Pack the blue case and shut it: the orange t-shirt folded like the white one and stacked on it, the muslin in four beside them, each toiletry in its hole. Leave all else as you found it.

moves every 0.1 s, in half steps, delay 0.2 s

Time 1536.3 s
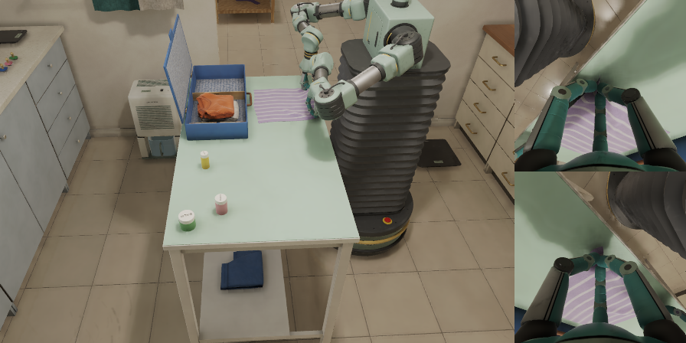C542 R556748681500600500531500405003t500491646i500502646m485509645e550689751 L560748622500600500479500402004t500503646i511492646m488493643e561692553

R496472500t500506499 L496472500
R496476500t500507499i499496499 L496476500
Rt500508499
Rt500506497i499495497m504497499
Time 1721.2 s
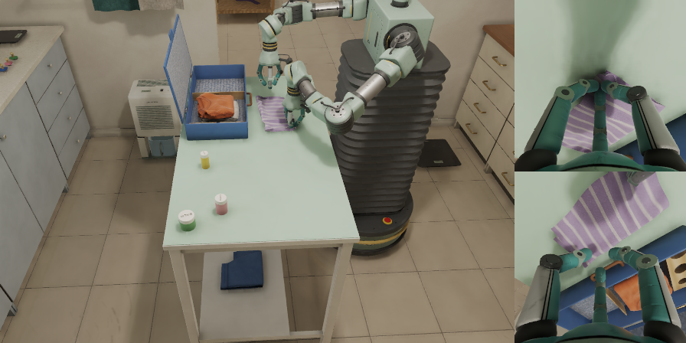C542 R510723643501599490415496448030t500477646i520511646m480512647e537673713 L534751607500600500463500407005t500510647i509494647m491494646e570704548

Li500501500
L503492502
L503480502
L502464501
L500452500e485472498
L502446497503500502500
L503444492511500505500i499500500
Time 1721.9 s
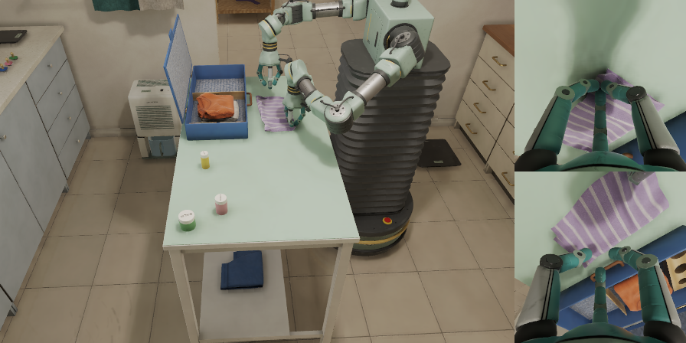C542 R510723643501599490415496448030t500477646i520511646m480512647e537673713 L534749607500600500463500407005t500510647i509495647m491495646e569702548

L504444486517500506500
L504446479522500509500
L506450475525500509500
L504456474525500509500
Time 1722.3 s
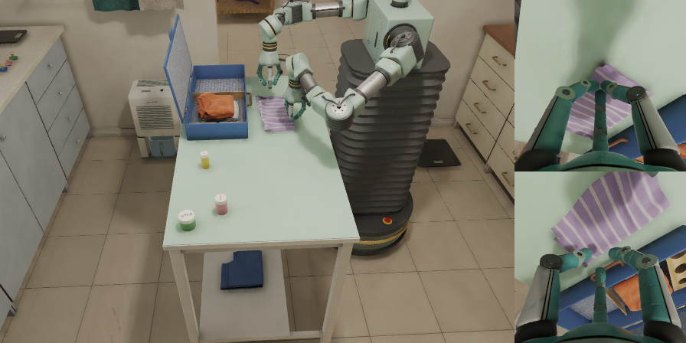C542 R510723643501599490415496448030t500477646i520511646m480512647e537673713 L534740606498600505463504407004t500510647i509495647m491495646e570697544

L504460479525500509500
L503466480525500509500
L502470482525500509500e545520474
L502474482525500509500e544524478
